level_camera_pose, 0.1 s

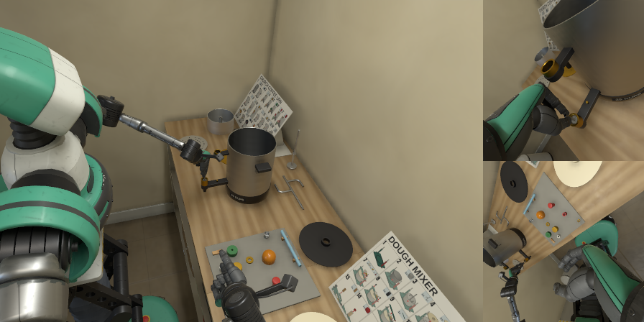R 2 679 439, -39 11 92, 21 98 -3, 30, tips 15 24 125, 24 69 125, 6 69 125, -10 40 66, -22 39 60. L -98 891 989, 2 100 2, -19 2 -98, 0, tips 15 -35 125, 17 -51 125, 6 -43 67, -10 -41 60, -22 -41 54. Base. Camera 1034, 4 64 77, 100 -6 0
R500670360461511592521598497030t500500500i500500500m500500500r500500500l500500500 L476723497502600502481502402000t500500500i500500500m500500500r500500500l500500500 B500500500

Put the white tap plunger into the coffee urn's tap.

Rr500500499 L475724497502600502481502402000t501492498i500502499
